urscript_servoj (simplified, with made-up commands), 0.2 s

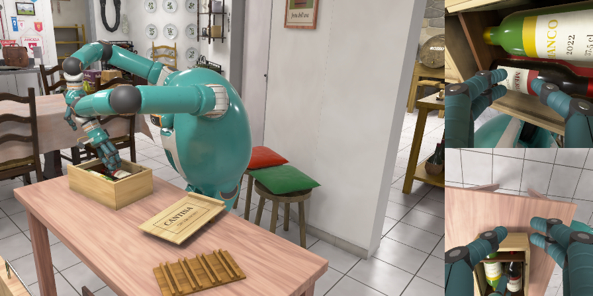R joints 119 57 -93 101 -68 81 34, 459 -123 1039, -1 -1 -100, -86 -51 1, 28, tips 0 -23 146, 12 22 146, -12 22 147. L joints 104 40 -89 95 -69 101 4, 380 117 940, -34 34 -87, 25 -86 -44, 30, tips 0 24 145, 12 -22 147, -12 -23 146. Torso joints 468. Base. Camera 576 1388 1441, -43 -84 -33, -90 44 3
right: servoj([2.0729, 1.0012, -1.6195, 1.7542, -1.1892, 1.4213, 0.5879])
right: rq_move(198)
right: set_thumb([0.000, -0.023, 0.146])
right: set_index([0.012, 0.022, 0.146])
right: set_middle([-0.012, 0.022, 0.147])
left: servoj([1.8123, 0.7000, -1.5580, 1.6549, -1.2106, 1.7541, 0.0633])
left: rq_move(195)
left: set_thumb([0.000, 0.024, 0.145])
left: set_index([0.012, -0.022, 0.147])
left: set_middle([-0.012, -0.023, 0.146])
set_torso([0.468])
set_base([0.000, 0.000, 0.0000])

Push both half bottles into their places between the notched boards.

right: rq_move(197)
left: servoj([1.7974, 0.6862, -1.5652, 1.6413, -1.2254, 1.7430, 0.0592])
left: rq_move(194)
left: set_index([0.012, -0.023, 0.147])
set_base([0.000, 0.000, 0.0002])
